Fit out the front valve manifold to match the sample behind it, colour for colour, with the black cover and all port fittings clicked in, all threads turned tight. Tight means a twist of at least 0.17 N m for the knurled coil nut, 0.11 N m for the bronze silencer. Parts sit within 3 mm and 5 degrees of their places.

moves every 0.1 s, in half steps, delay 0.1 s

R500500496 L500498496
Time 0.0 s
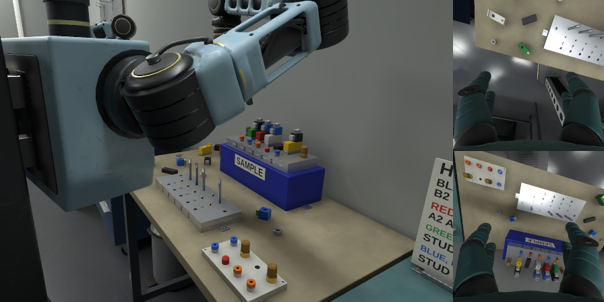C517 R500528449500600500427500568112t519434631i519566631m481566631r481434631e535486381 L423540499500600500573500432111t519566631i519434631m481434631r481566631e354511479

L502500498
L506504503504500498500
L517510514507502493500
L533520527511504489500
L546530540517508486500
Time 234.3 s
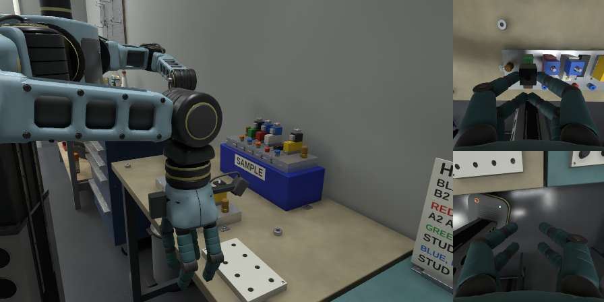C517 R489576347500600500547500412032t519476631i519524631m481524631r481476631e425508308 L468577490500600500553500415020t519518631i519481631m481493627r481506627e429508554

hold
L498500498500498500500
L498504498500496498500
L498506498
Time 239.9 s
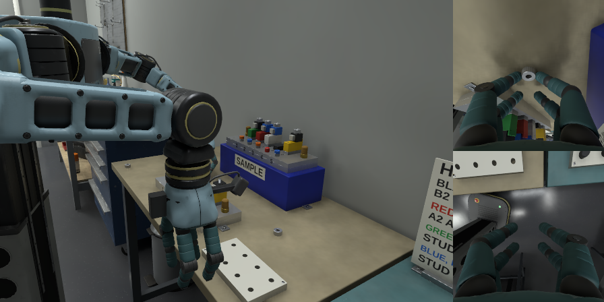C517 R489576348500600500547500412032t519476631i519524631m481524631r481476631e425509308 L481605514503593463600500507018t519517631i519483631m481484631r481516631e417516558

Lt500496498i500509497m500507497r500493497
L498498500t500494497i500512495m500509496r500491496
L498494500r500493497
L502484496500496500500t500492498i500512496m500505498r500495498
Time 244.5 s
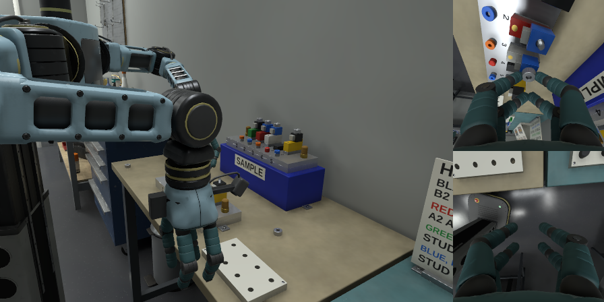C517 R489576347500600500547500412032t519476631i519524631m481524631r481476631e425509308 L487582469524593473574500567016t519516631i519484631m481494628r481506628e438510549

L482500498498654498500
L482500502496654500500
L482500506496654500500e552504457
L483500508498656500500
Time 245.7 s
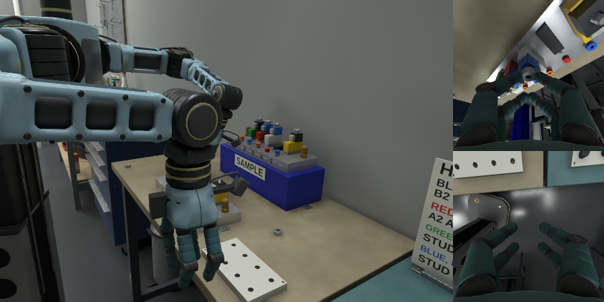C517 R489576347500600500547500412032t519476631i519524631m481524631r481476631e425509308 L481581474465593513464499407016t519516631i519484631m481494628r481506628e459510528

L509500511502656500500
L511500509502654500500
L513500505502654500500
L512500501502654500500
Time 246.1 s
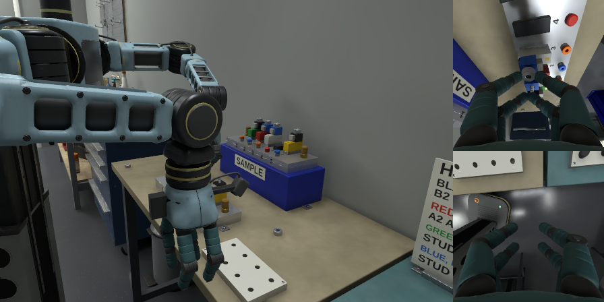C517 R489576347500600500547500412032t519476631i519524631m481524631r481476631e424509308 L484582476494593536402500482016t519516631i519484631m481494628r481506628e461505523

L512500499502654500500
L510500495500646500500t500493497i500512495m500504498r500496498
L506496495500610500500t500498499i500504498m500501499r500499499
L500494496500558500500t500501500i500499500m500499500r500501500
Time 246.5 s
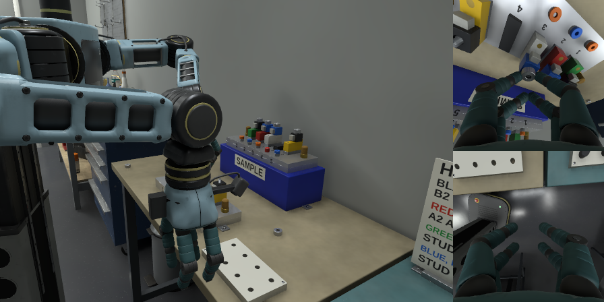C517 R489576347500600500547500412032t519476631i519524631m481524631r481476631e424509308 L487582475524593528423501564016t519516631i519483631m481494628r481506628e457500529

L494494501500480500500t500504500i500497500m500497500r500503500e507496489
L490496505500414502500t500505500i500497500m500496500r500504500
L486498505500370502500t500503500
L484498506500352500500i500499500m500494501r500506501
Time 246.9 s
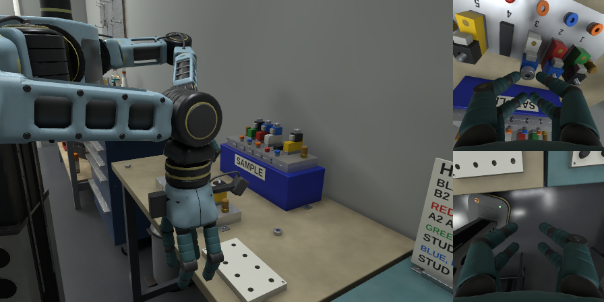C517 R489576347500600500547500412032t519476631i519524631m481524631r481476631e425508308 L487581475520593531415500553024t519520631i519480631m481490628r481510628e459501526

L484498504502348500500m500493502r500507502
L482498502502348500500m500493502r500508502
L482500498500348500500m500494502r500506502
L483500494500348500500r500504501e493524513
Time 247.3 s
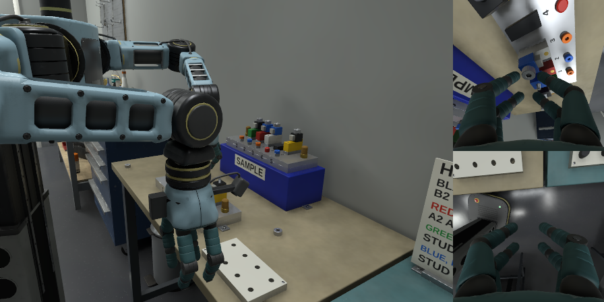C517 R489576347500600500547500412032t519476631i519524631m481524631r481476631e425508308 L484581476488593535405500468025t519521631i519479631m481483630r481517630e461507523

L487500491500348500500m500497501e488518521
Re502502500 L491498489500346500500
L493498489500346500500
L497500488500346500500
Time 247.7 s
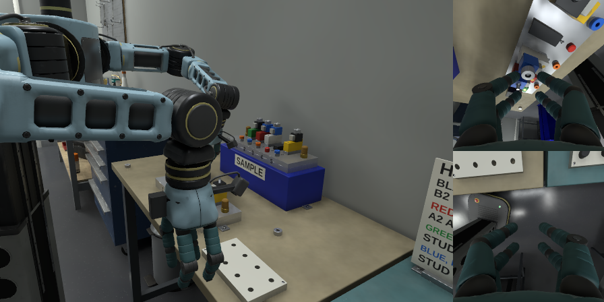C517 R489576347500600500547500412032t519476631i519524631m481524631r481476631e425508308 L481581473465593512466500406025t519521631i519479631m481480631r481520631e458510529

L499500488500348500500r500501500
L503498488500348500500e450500563
L503498490498348500500
L507498491498346500500
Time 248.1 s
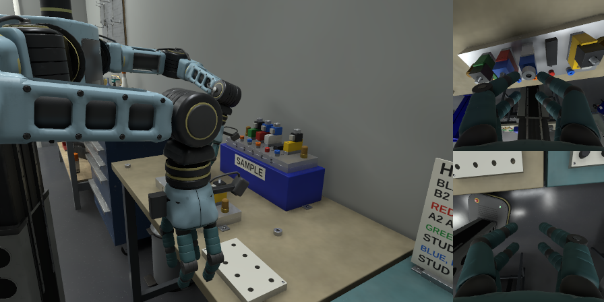C517 R489576347500600500547500412032t519476631i519524631m481524631r481476631e424509308 L482581470469593481552500415025t519521631i519479631m481480631r481520631e450511539

L509498493498346500500
L512498497498346500500
L512498499498348500500
L510498501498348500500
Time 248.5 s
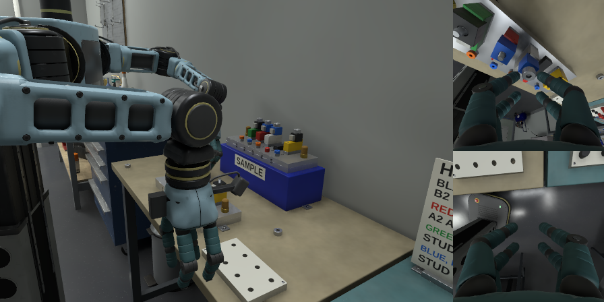C517 R489576347500600500547500412032t519476631i519524631m481524631r481476631e424509308 L484581469496593464599499488025t519521631i519479631m481480631r481521631e440510548

Re502500500 L510498503498348500500e481492512
L509498507498346500500
L509498509498346498500
L507498509498354498500e532518477
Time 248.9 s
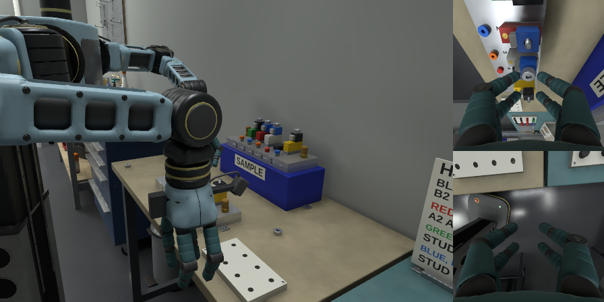C517 R489576347500600500547500412032t519476631i519524631m481524631r481476631e425509308 L487581470525593474572500569025t519521631i519479631m481480631r481521631e438510549

L505498508498394496500
hold
L498498502500478498500
L498498502
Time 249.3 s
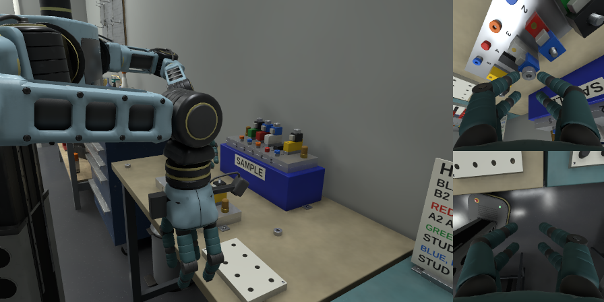C517 R489576347500600500547500412032t519476631i519524631m481524631r481476631e424509308 L488581471537593491523500597025t519521631i519479631m481480631r481521631e442512546

hold
L498500502
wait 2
L498502502
hold
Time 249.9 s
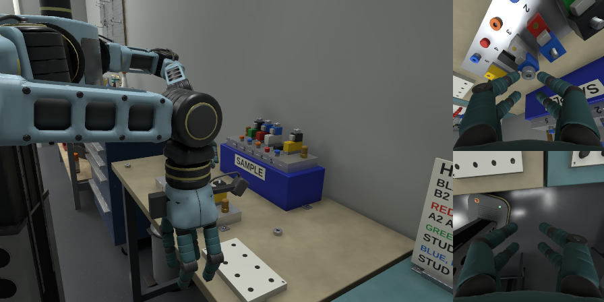C517 R489576347500600500547500412032t519476631i519524631m481524631r481476631e424509308 L488581471537593492522500598025t519521631i519479631m481480631r481521631e442512546

hold
hold
L496498502500494500500t500496500i500506499m500504500r500496500
L496498500500498500500
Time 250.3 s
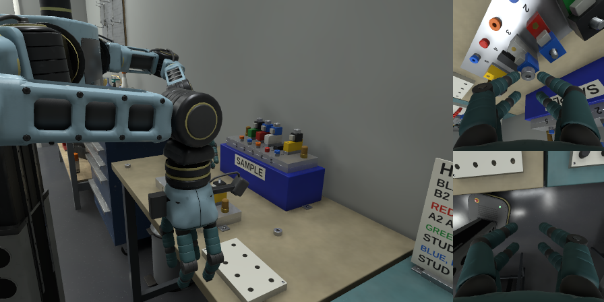C517 R489576347500600500547500412032t519476631i519524631m481524631r481476631e424509308 L488581471537593492522500598025t519520631i519479631m481480631r481521631e442512546

L496498496500540500500t500496500i500505500m500504500r500496500
L495500492500592502500t500497500i500499500m500504500r500496500
L491500493500632500500t500497499i500505498m500504499r500496499e468472525
L489500491498648500500t500493498i500511496m500509497r500491497
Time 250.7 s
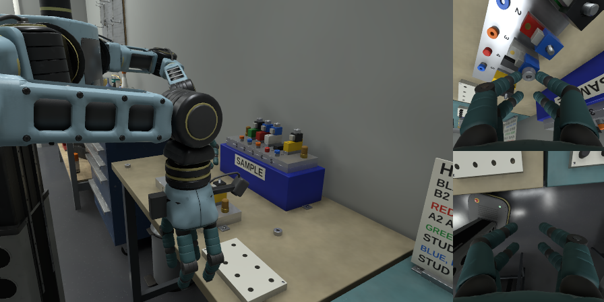C517 R489576347500600500547500412032t519476631i519524631m481524631r481476631e424509308 L487581470530593479558500582018t519517631i519483631m481485631r481515630e439510548

L487498491498652498500t500491496i500516494m500513494r500488495
L487498493498652498500i500514495
L485498495498654498500t499489496i500514495m500507497r500493497
L486496497498654500500
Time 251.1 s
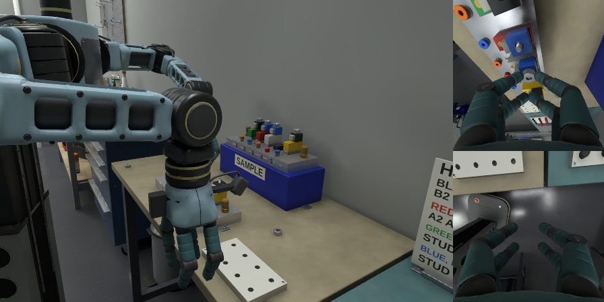C517 R489576348500600500547500412032t519476631i519524631m481524631r481476631e424509308 L485581469503593464600500507015t519516630i519485630m481494627r481507627e440508548

L484496500498656500500t499490497
L482498502498656502500i500515494
L482498506498656502500
L483498508500654502500e562502432
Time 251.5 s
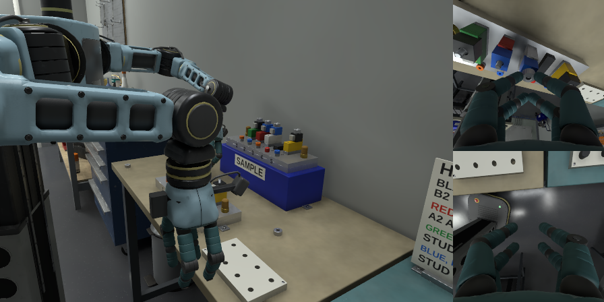C517 R489576348500600500547500412032t519476631i519524631m481524631r481476631e424509308 L483581470476593472575500434015t519516630i519485631m481494627r481507627e446510543

L485498512500654500500e557496430
L489500513500654500500e550490435
Re504500500 L491500515502656500500e544490437
L496500517502656500500e537490442
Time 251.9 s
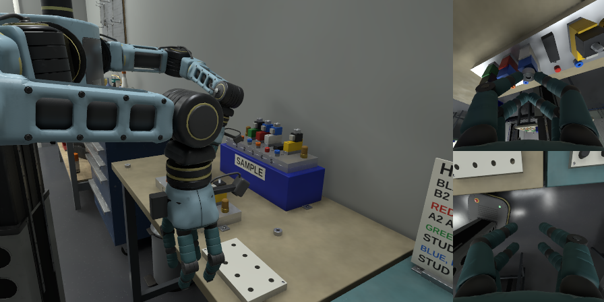C517 R489576347500600500547500412032t519476631i519524631m481524631r481476631e424510308 L482581473464593504485499401015t519515630i519484631m481494627r481507627e457509530

L498498516504656500500e528482453
L501500514504654500500e521480464
L503500514504654500500e514480475
L507500511502654500500e505476489
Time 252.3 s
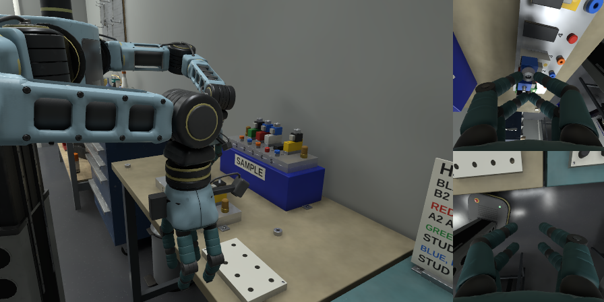C517 R489576347500600500547500412032t519476631i519524631m481524631r481476631e424509308 L483581474479593529419500441014t519515630i519484631m481494627r481507627e461507524

L509502509502656500500t500492498e498470500
L511502507502656500500t500497499i500509497m500498501r500502501e491470513
L512502503504654500500
L510500499504646500500t500498500i500507498
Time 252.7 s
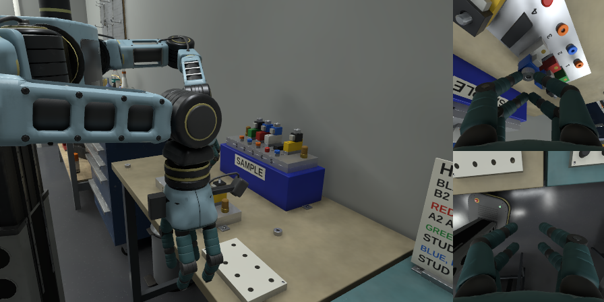C517 R489576347500600500547500412032t519476631i519524631m481524631r481476631e425509308 L486581475514593534407500537015t519515630i519484631m481493628r481508628e460501525

L508502499502610498500t500499500i500503499m500501500r500499500
L504500502502560498500t500501500i500499500m500500499r500500499
L499500506502482498500t500503500i500497500m500498500r500502500
L493500509502414500500t500503500i500497500m500497500r500503500
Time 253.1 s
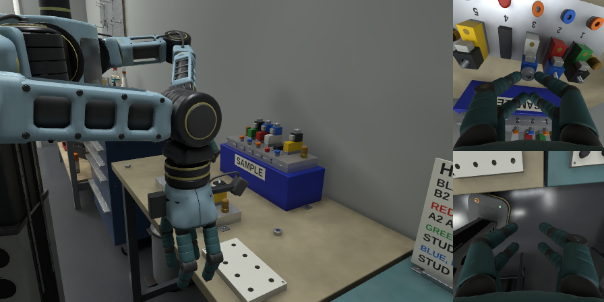C517 R489576348500600500547500412032t519476631i519524631m481524631r481476631e425508308 L487581475527593526431500572020t519517630i519481631m481492628r481509628e457498529

L489500507500370500500
L484498504500352500500m500497500r500503500
L482498502500348500500m500493502r500506502
L482498500502348500500t500501500m500493502r500507502
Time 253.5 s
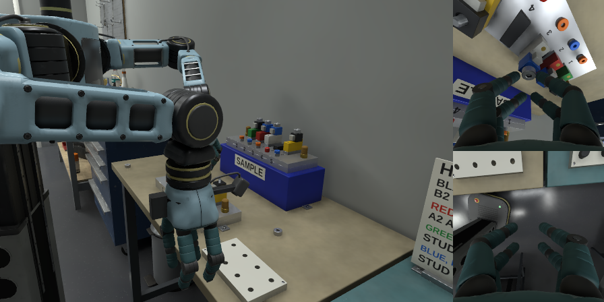C517 R489576347500600500547500412032t519476631i519524631m481524631r481476631e425508308 L485581476500593537400500500023t519519631i519479631m481488628r481513628e461504524

L482500498502348500500m500493502r500506502e502526498
L485500495502348500500m500495502r500505502e493522513
L487500491500348500500e485520528
L491498489500348500500m500498501e478518538
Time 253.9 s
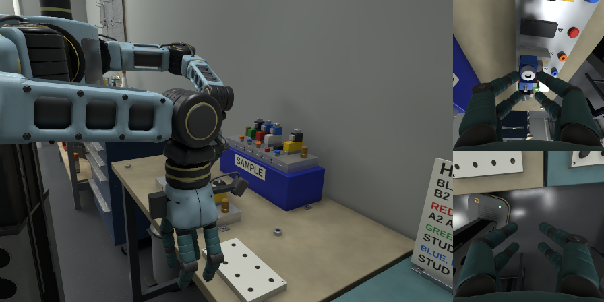C517 R489576347500600500547500412032t519476631i519524631m481524631r481476631e425509308 L482581474471593523437500422024t519520631i519479631m481481631r481519631e460508525

L491500489500348500500m500498500e470518547
L495500488500346500500r500501500e463510556
L499500488500346500500m500499500
L503498488500346500500
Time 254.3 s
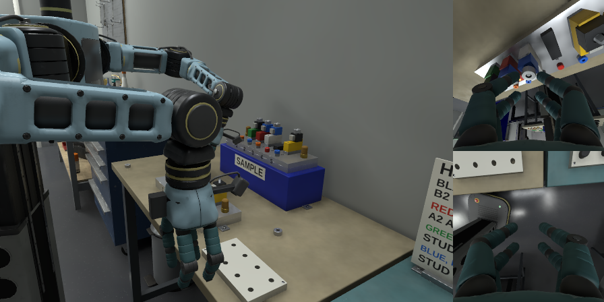C517 R489576347500600500547500412032t519476631i519524631m481524631r481476631e424509308 L481581472463593496510500401024t519520631i519479631m481480631r481520631e456510531

L505498489500348500500
L507498491498348500500
L509498493498348500500
L510498497498346500500
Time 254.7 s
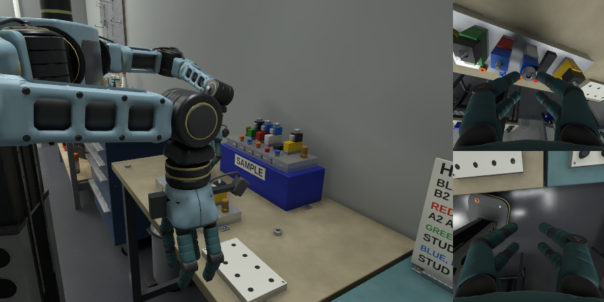C517 R489576347500600500547500412032t519476631i519524631m481524631r481476631e424510308 L483581469484593467590500456024t519520631i519479631m481479631r481520631e445510544

L512498499498346500500
L512498501498346500500
L510498503498348500500e481498512
L509498505498348500500e500500500
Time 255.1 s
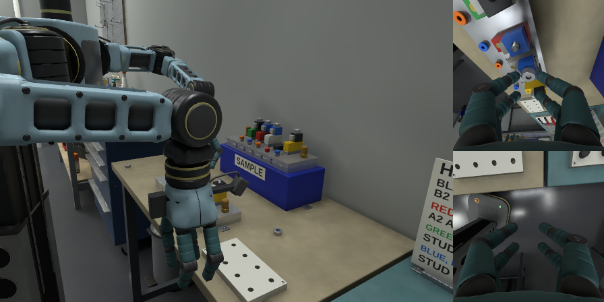C517 R489576347500600500547500412032t519476631i519524631m481524631r481476631e424510308 L486581469512593466595499532024t519520631i519479631m481479631r481520631e439509549

L507498509498346498500e519506486
L507498511498354498500
L505498508498394496500
hold
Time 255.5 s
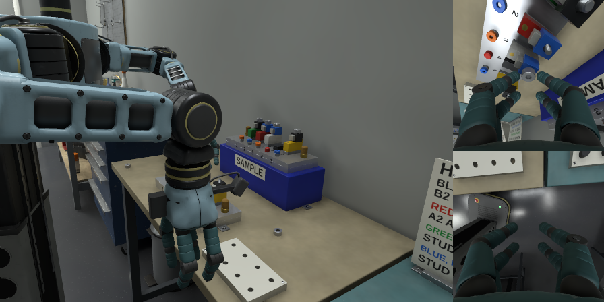C517 R489576347500600500547500412032t519476631i519524631m481524631r481476631e425509308 L488581471534593486538500593025t519520631i519479631m481479631r481520631e440510547

L500498502500478498500
hold
hold
hold
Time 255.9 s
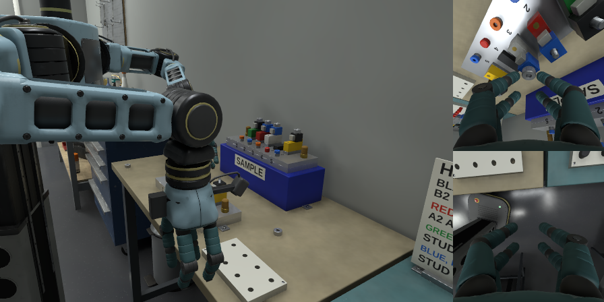C517 R489576347500600500547500412032t519476631i519524631m481524631r481476631e425509308 L488581471537593492522500598025t519520631i519479631m481479631r481520631e442512546

L498500502500494500500t500496501i500506500m500505500r500495500
L498500502500498500500
L496502498500540500500t500496500m500505500r500495500
L493502493500592502500i500504499m500502499r500497499e472478525
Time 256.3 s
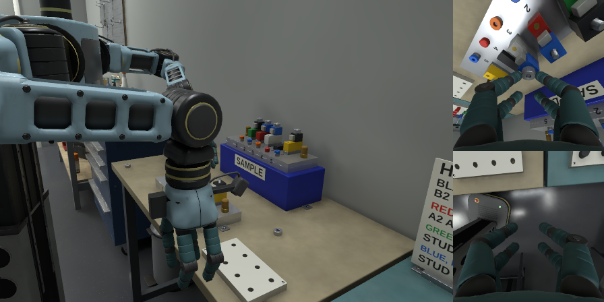C517 R489576347500600500547500412032t519476631i519524631m481524631r481476631e425509308 L488581471536593491526500597019t519518632i519482632m481484631r481516631e442512546

L491500491500632500500t500494497i500509496m500507497r500493497
L489498491498648500500t500490496i500515494m500512495r500488495
L487498493498652498500i500515494m500512495r500488495
L487496495498652498500t499489496i500515494
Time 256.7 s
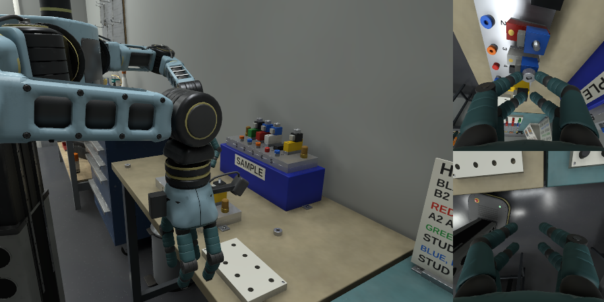C517 R489576348500600500547500412032t519476631i519524631m481524631r481476631e425509308 L486582469517593468587500549015t519516631i519485631m481493627r481507627e438508549

L485496495498654498500
L484496498498654500500
L484498500498656500500
L482498504498656500500e561508444
